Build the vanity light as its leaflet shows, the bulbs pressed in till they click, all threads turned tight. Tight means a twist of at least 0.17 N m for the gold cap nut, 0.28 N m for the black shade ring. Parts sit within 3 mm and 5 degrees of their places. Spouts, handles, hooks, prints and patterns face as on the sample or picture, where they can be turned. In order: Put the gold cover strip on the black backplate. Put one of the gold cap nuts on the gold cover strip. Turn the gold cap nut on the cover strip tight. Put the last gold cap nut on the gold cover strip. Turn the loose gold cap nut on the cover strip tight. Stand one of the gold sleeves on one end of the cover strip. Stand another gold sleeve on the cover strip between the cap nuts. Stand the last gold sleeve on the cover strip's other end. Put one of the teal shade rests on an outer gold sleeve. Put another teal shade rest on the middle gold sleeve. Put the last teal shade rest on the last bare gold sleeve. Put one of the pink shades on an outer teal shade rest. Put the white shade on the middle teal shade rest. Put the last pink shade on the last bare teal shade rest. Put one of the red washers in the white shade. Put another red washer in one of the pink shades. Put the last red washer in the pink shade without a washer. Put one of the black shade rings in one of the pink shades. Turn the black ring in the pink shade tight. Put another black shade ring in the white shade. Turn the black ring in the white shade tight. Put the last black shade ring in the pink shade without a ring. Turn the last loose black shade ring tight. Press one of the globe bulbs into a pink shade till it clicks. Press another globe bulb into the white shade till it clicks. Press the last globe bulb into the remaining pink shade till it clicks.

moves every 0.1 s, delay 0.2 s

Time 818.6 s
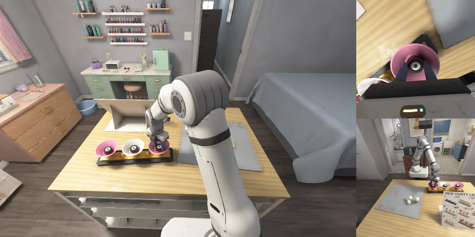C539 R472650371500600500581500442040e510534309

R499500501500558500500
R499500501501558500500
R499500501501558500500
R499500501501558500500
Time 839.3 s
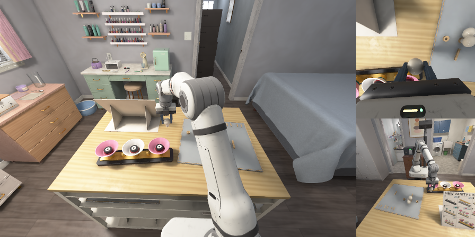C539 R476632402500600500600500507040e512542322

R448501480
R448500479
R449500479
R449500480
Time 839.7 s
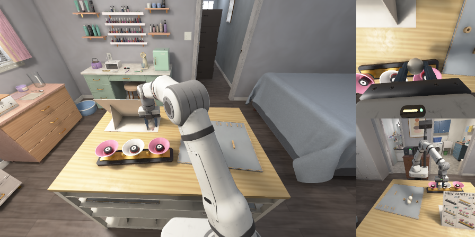C539 R454632393500600500600500507040e502544319

R449500480
R448500480
R448500480
R449500480
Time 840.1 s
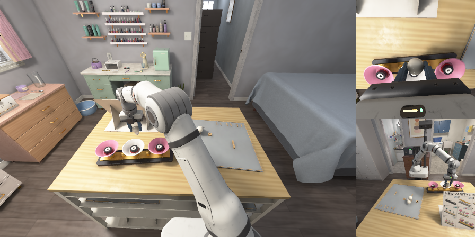C539 R435632385500600500600500507040e494547317

R449500480
R450500480
R455500482
R464500486
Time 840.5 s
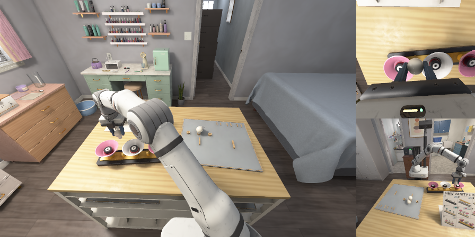C539 R413632377500600500600500507040e482555316

R477500491
R488500495
hold
R499499500
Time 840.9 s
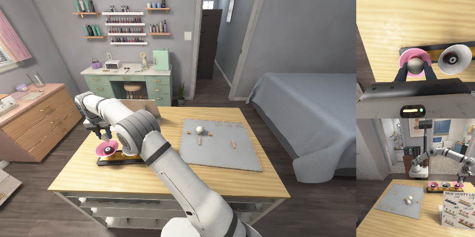C539 R400633371500600500600500507040e472564314

hold
hold
hold
R501503492
R502507485
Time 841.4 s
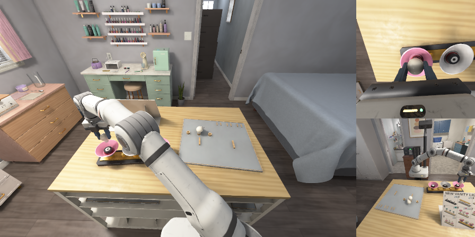C539 R399632371500600500600500507040e472564314

R502510484
R501513488
R500515494
R500514498
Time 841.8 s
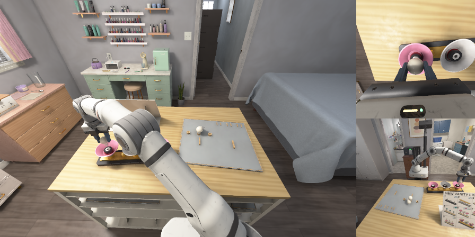C539 R400636366500600500600500507040e473560311

R501511500
R501507500
R500503500
hold
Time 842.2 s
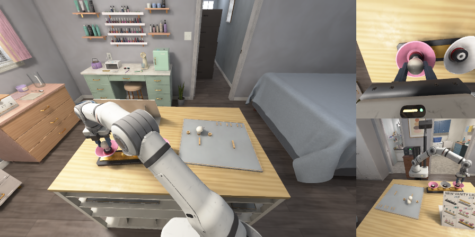C539 R400641365500600500600500507040e472561311

hold
R500507500
R500512499
R500516499
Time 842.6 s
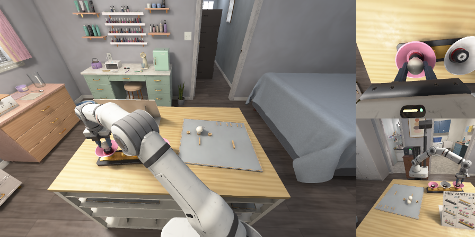C539 R400642365500600500600500507040e472561312

R500520500
R500521500
hold
hold
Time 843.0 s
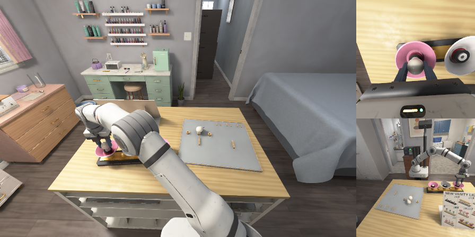C539 R399642366499600501600501507041e471561312

hold
R500511500
R500504500
R500500500
